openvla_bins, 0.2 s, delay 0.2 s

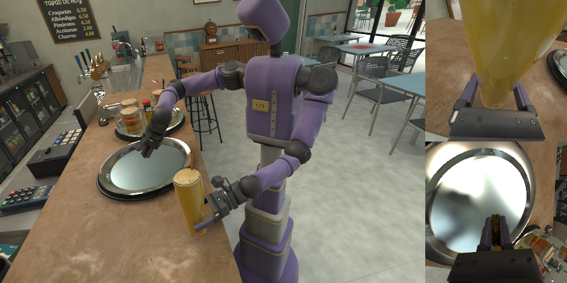R -251 44 843, -45 72 52, -87 -48 -9, 12. L -50 212 621, -88 45 -17, -39 -46 80, 59. Camera 567, -9 -84 -53

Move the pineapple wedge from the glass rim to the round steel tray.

125 138 145 129 127 129 33 128 133 129 128 128 128 189
